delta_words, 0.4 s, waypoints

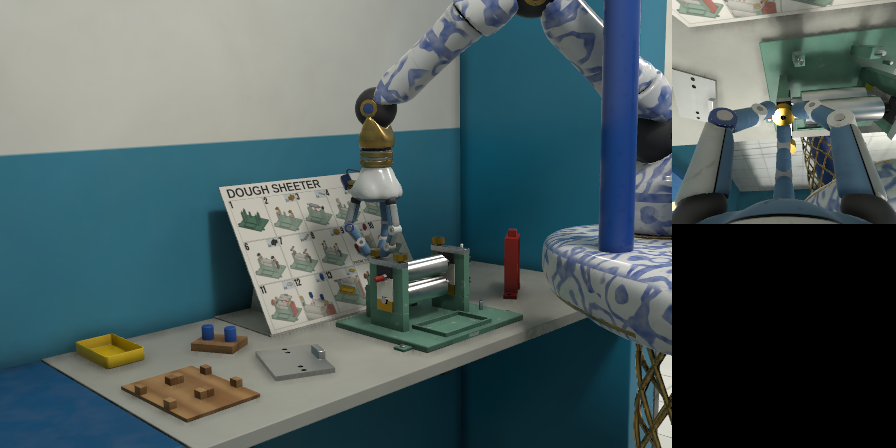R 67 253 1357, -1 100 1, 99 1 11, 21, tips 0 -19 146, 15 10 146, -16 9 145. Base. Camera 407, 0 15 99, 100 3 0

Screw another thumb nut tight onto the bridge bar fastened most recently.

R right 1 up 1 away 1 tipaway 1 ccw 49 tipright 1 open 6t500496499i503501499m497502499 B500500500
